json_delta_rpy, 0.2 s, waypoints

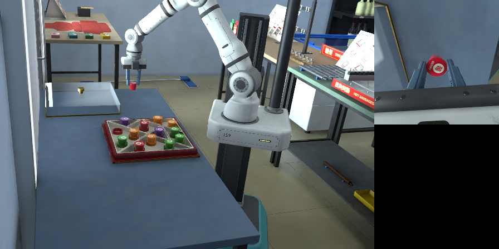R -94 -521 860, 0 0 -100, -46 89 0, 37. Base. Camera 1694 -29 1478, -91 -11 -40, -16 98 9

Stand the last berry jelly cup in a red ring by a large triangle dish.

{"arm": {"position": {"x": 56.0, "y": 8.4, "z": 8.8}, "rotation": {"roll": 0.2, "pitch": -0.4, "yaw": -0.5}, "grip": 0.28}}
